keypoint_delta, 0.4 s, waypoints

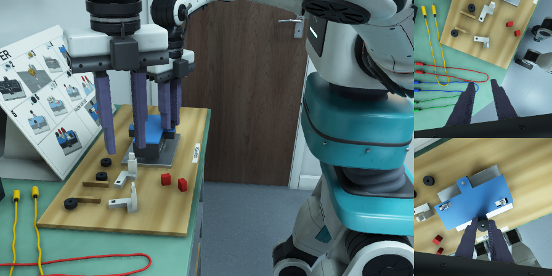R -80 375 825, 0 100 0, 60 0 80, 22. L -117 260 496, 0 100 0, 90 0 44, 34. Base. Camera 469, 1 45 89, 100 -3 0

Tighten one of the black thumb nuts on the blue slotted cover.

R501500499506499535497499469 L500500500500499500500499501 B500500500
